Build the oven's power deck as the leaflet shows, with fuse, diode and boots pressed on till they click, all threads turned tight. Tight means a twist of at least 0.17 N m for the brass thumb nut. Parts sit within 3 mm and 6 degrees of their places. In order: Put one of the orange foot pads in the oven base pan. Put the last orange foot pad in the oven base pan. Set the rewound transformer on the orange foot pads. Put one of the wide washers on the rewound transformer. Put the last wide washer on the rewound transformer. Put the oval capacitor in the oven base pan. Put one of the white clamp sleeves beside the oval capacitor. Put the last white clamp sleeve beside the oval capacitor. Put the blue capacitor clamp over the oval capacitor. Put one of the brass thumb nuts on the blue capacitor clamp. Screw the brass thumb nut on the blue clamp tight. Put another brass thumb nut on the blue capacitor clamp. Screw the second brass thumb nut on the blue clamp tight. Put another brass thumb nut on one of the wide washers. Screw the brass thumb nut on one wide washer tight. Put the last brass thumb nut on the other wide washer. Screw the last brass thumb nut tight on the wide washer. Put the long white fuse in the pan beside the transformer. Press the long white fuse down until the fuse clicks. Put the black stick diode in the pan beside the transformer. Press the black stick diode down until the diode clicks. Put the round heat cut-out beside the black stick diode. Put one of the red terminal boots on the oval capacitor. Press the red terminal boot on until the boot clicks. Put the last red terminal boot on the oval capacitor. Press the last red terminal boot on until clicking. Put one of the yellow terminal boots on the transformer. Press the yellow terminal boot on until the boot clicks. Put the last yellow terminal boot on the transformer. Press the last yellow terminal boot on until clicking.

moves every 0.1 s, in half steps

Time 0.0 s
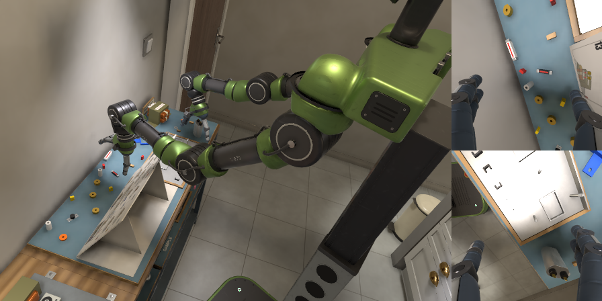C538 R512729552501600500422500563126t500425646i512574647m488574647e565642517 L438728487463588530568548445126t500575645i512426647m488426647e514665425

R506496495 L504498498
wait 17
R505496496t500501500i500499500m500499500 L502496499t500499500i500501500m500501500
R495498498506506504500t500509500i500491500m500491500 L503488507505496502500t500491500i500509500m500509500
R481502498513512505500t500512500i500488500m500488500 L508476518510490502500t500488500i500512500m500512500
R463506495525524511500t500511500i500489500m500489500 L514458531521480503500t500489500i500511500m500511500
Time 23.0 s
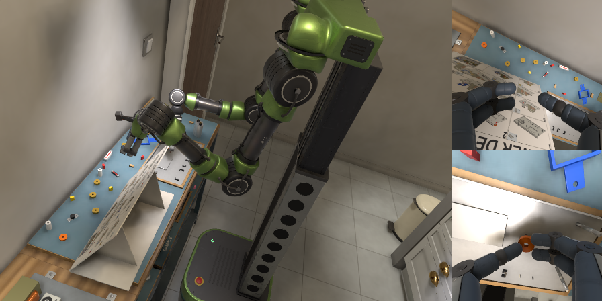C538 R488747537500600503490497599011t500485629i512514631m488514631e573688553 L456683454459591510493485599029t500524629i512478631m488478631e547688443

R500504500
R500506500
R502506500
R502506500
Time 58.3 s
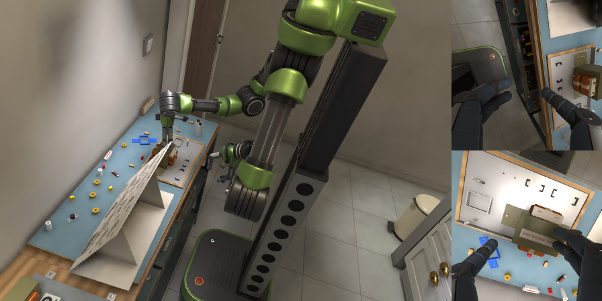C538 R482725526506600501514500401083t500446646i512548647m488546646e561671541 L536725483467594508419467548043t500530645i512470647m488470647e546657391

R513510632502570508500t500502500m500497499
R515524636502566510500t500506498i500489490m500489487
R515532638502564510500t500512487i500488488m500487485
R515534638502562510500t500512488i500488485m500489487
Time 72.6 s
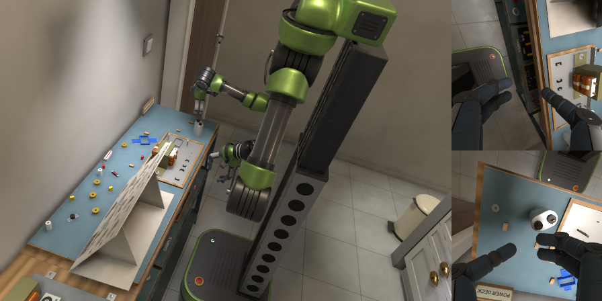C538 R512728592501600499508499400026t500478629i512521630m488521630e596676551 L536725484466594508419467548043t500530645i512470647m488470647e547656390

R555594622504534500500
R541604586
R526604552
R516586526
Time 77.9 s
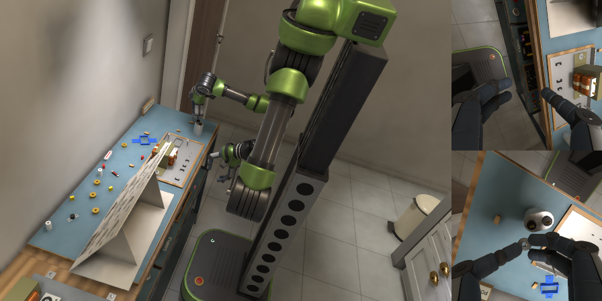C538 R508729581500600501537501407007t500485629i512510630m488508631e599676551 L536725483466594508419467548043t500530645i512470647m488470647e547656390

R437504353498430500500
R437508354498430500500
R439516356498428500500
R441522358498428500500
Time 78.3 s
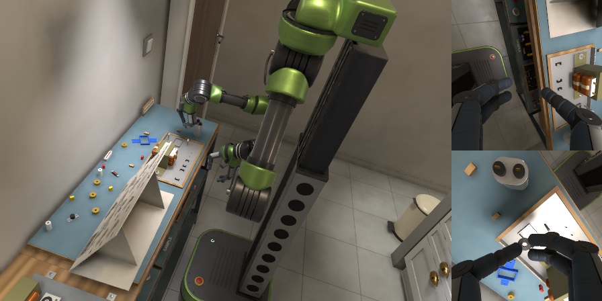C538 R498730559501600501568500427007t500485629i512510630m488508631e596676554 L536725484467594508419467548043t500530645i512470647m488470647e547656390

R443538366498430502500
R449554380498436502500
R463572412498454502500
R476580444498472500500
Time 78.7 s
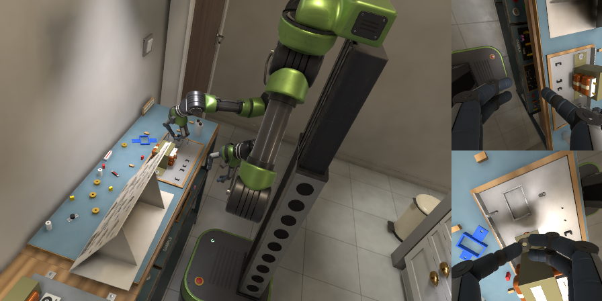C538 R490737540500600501589500454007t500485629i512510630m488508631e589676553 L536725483467594508419467548043t500530645i512470647m488470647e547656390

R488572472
R496556488
R500534496498498502500
hold
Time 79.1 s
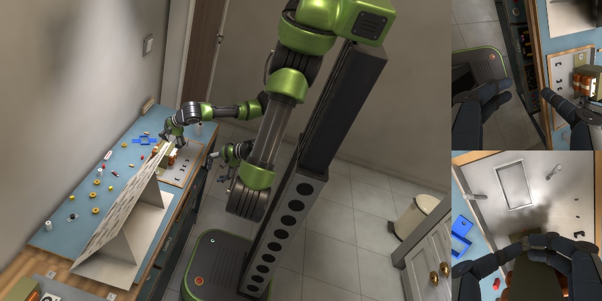C538 R488747537501600501591500459007t500485629i512510630m488508631e586676552 L536725483467594508419467548043t500530645i512470647m488470647e547656390

hold
hold
hold
R502502500
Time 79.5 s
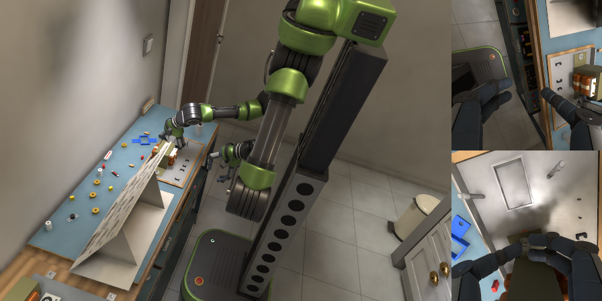C538 R488748536500600500591500459007t500485629i512510630m488508631e586676552 L536725483467594508419467548043t500530645i512470647m488470647e547656390

R502506498
R502508498
R502508500
R502506500
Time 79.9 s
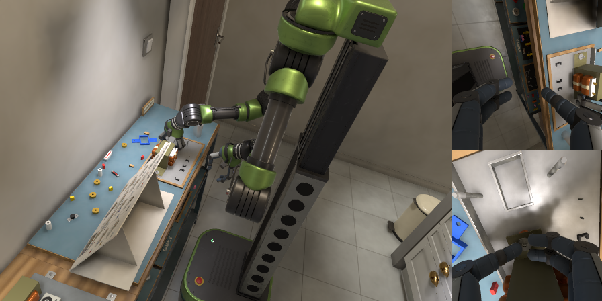C538 R488749536500600500591500459007t500485629i512510630m488508631e586676552 L536725483467594508419467548043t500530645i512470647m488470647e547656390

R502506500
R502506500
R502506500
hold
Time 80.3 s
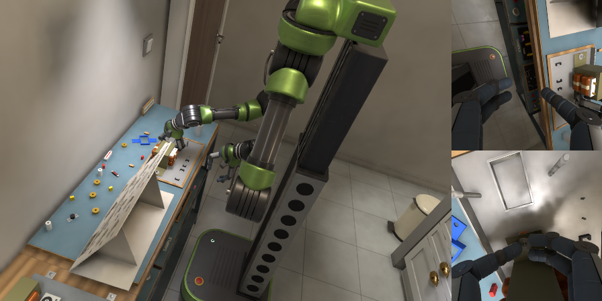C538 R488750536500600500591500459007t500485629i512510630m488508631e585676552 L536725483467594508419467548043t500530645i512470647m488470647e547656390

hold
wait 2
R502506502
R502510500t500503499i500498499m500498499
R502510500t500501500i500499500m500499500
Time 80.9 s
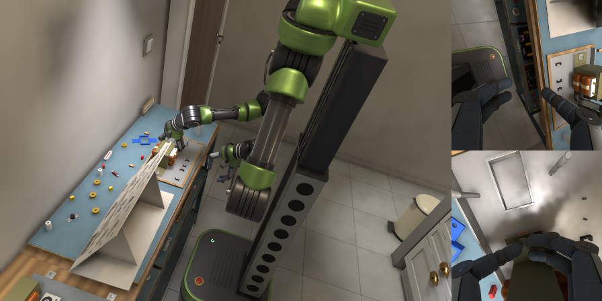C538 R488751536500600500591500459007t500485629i512510630m488508631e585676552 L536725483467594508419467548043t500530645i512470647m488470647e547656390

R502506500t500499500i500501500m500501500
Rt500498500i500502500m500502500
Rt500496500i500504500m500504500
Rt500495500i500505500m500505500
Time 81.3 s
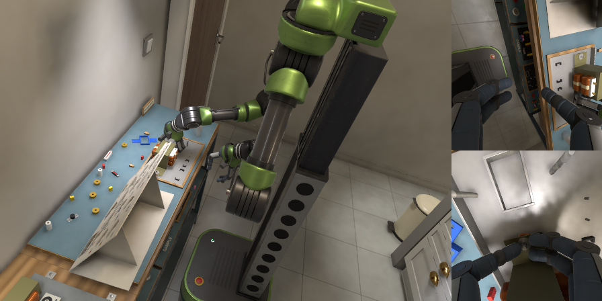C538 R488752536500600500591500459010t500484629i512512630m488510631e585676552 L536725483467594508419467548043t500530645i512470647m488470647e547656390

Rt500493500i500507500m500509500
Rt500493500m500508500
Rt500494500
Rt500496501
